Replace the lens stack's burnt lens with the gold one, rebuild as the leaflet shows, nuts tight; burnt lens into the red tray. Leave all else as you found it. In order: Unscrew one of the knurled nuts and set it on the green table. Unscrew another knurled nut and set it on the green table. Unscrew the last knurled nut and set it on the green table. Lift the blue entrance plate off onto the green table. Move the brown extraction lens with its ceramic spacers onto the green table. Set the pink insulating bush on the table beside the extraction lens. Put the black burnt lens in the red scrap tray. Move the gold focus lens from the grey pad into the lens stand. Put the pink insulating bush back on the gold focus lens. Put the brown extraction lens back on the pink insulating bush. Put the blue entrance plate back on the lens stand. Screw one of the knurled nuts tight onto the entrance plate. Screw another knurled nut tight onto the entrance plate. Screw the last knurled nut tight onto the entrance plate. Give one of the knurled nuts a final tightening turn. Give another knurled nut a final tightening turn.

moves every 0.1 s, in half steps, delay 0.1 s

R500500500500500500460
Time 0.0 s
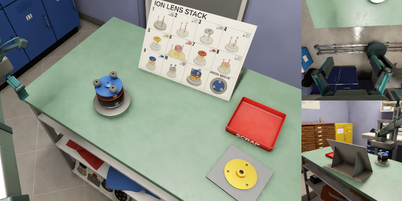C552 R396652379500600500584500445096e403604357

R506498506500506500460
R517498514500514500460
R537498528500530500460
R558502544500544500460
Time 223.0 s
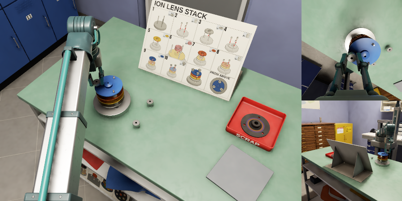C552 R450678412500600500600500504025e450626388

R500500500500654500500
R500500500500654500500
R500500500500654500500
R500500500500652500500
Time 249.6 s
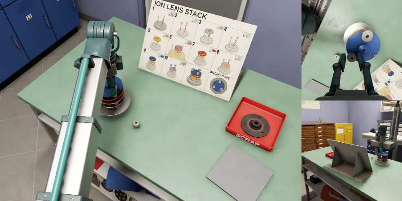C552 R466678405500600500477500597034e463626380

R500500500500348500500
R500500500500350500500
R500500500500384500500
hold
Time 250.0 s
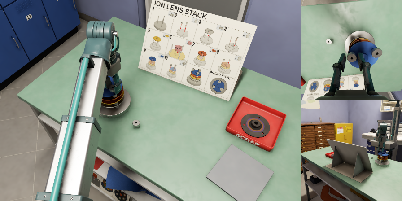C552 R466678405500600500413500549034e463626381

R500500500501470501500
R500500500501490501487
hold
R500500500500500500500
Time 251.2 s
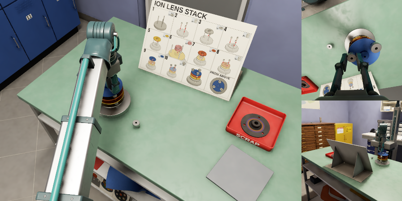C552 R466678405500600500441500581026e463626380

R500502500500652500500
R500502500500654500500
R500502500500652500500
R500502500500654500500
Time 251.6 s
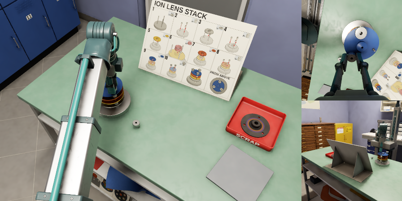C552 R465678405500600500521500598026e463626380

R500502500500652500500
R500502500500654500500
R500502500500652500500
R500502500500652500500
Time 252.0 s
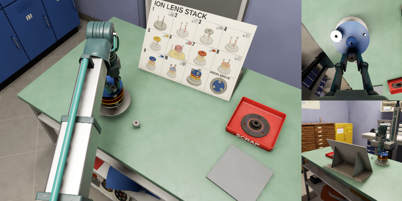C552 R466678405500600500587500550026e463626380

R500502500500652500500
R500502500500654500500
R500502500500654500500
R500502500500654500500
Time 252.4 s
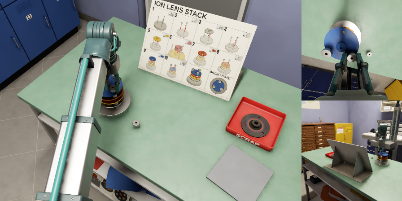C552 R466678405500600500595500469026e463626380

R500502500500652500500
R500502500500652500500
R500502500500652500500
R499502499500652500500
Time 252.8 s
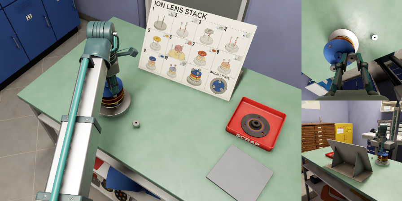C552 R466678405500600500541500409026e463626381

R500502500500654500500
R500502500500654500500
R500502500500654500500
R500502500500652500500
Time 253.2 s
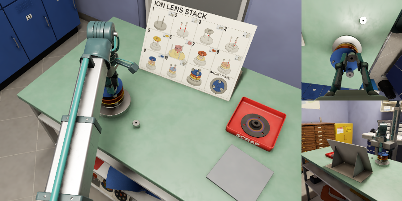C552 R466678405500600500459500409026e463626381

R500502500500652500500
R500502500500650500500
R500502500500616500500
R500502500500570500500
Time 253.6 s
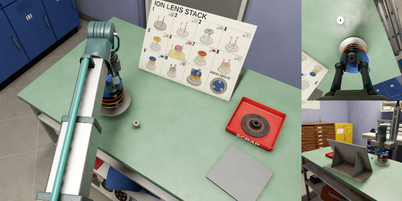C552 R466678405500600500405500468026e463626380

hold
hold
hold
hold
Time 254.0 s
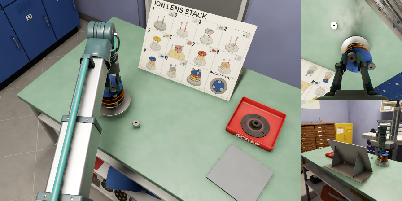C552 R466678405500600500401500488026e464626380

R500500500500500500510
R500500500500500500508
hold
hold
R500500500500482500500
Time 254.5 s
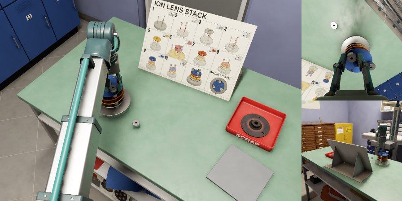C552 R466678405500600500401500489034e464626380

R500500500500438500500
R500500500500396500500
R500500500500366500500
R500500500500354500500
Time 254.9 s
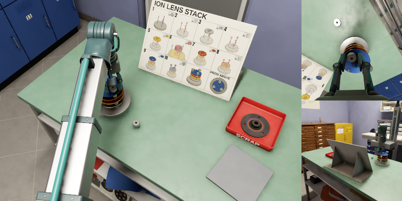C552 R466678404500600500407500464034e463626380

R500500500500348500500
R500500500500348500500
R500500500500348500500
R500500500500348500500
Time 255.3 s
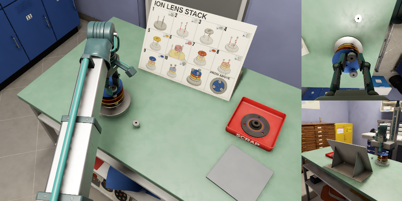C552 R466678404500600500461500408034e463626380

R500500500500346500500
R500500500500346500500
R499500501500346500500
R499500501500348500500
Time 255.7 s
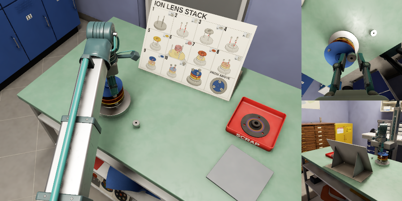C552 R466678404500600500543500410034e463626380

R500500500500348500500
R500500500500348500500
R500500500500348500500
R500500500500348500500
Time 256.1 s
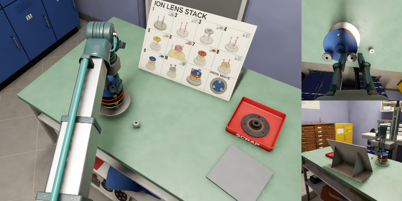C552 R465678405500600500596500471034e463626380

R500500500500348500500
R500500500500348500500
R500500500500346500500
R500500500500346500500
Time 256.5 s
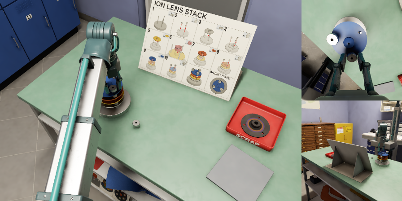C552 R465678405500600500586500552034e463626380

R500500500500346500500
R500500500500348500500
R500500500500348500500
R500502500500348500500
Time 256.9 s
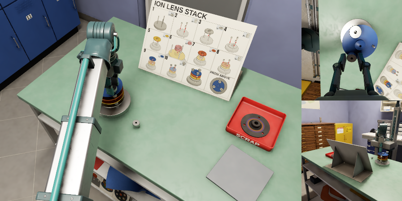C552 R465678405500600500519500598034e463626380

R500502500500348500500
R500500500500348500500
R500500500500348500500
R500500500500364500500
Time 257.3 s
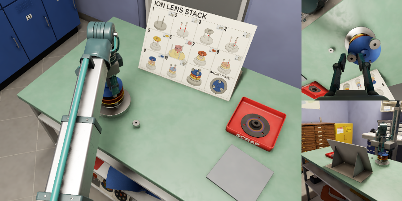C552 R465678405500600500440500580034e463627380

R500500500500406500500
hold
hold
R500500500500496500488
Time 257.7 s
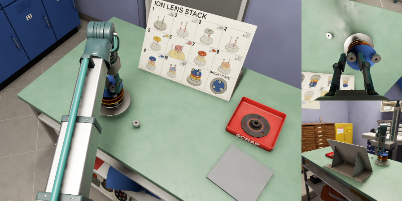C552 R465678405500600500405500532034e463627381

hold
hold
hold
hold
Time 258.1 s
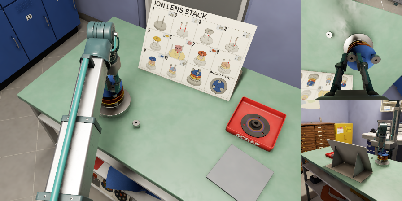C552 R466678405500600500405500530024e463627381

hold
R500500500500516500496
R500500500500560500500
R500500500500604500500
R500500500500634500500
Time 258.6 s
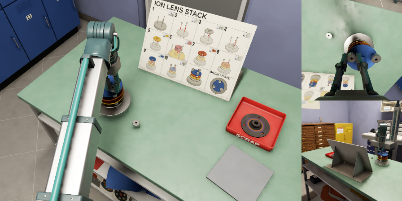C552 R466678405500600500408500539024e463627381

R500500500500646500500
R500500500500650500500
R500500500500652500500
R500500500500654500500
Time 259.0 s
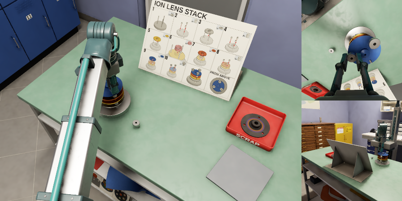C552 R466678405500600500459500591024e463627380

R500500500500654500500
R500500500500654500500
R500500500500652500500
R500500500499652499500
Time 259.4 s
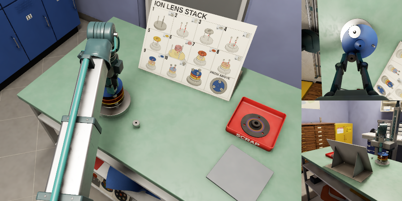C552 R466678405500600500541500591024e463627380

R500500500499652499500
R500500500500652500500
R500500500500654500500
R500500500500654500500
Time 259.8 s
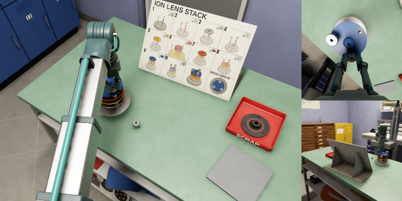C552 R466678405500600500595500531024e463627380

R500500500500654500500
R500500500500652500500
R500500500500652500500
R500500500500652500500
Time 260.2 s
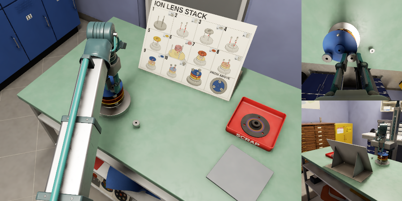C552 R466678405500600500587500450024e463627380

R500500500500652500500
R500500500500652500500
R500500500500654500500
R500500500500654500500
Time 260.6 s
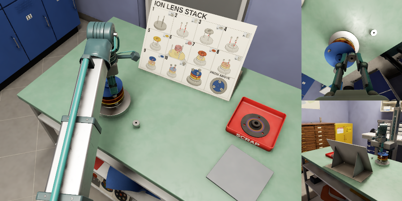C552 R466678405500600500521500402024e463627380

R500500500500654500500
R500500500500652500500
R500500500500652500500
R500500500500652500500
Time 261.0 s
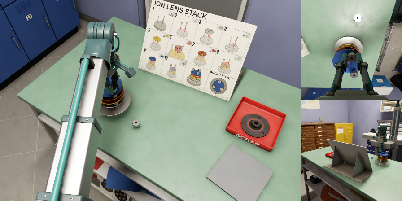C552 R466678405500600500441500419024e463627380

R500500500500636500500
R500500500500594500500
hold
hold
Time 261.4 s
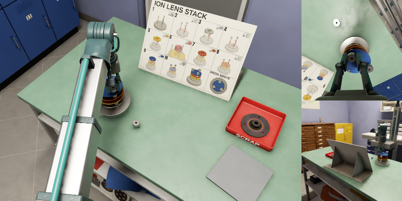C552 R466678405500600500402500480024e463627380

hold
hold
R500500500500500500512
hold
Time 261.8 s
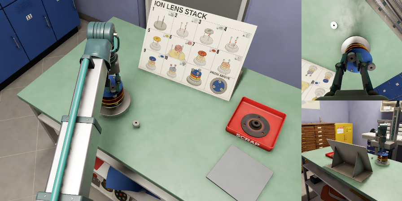C552 R466678405500600500401500488024e463627380

hold
hold
hold
hold
R500482500500494500500
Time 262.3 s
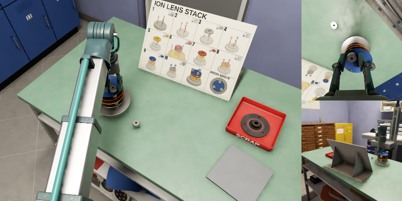C552 R466678405500600500401500488036e463627380

R503466497500484500500
R511454489500456500500
R523454477500424500500
R534462466500398500500
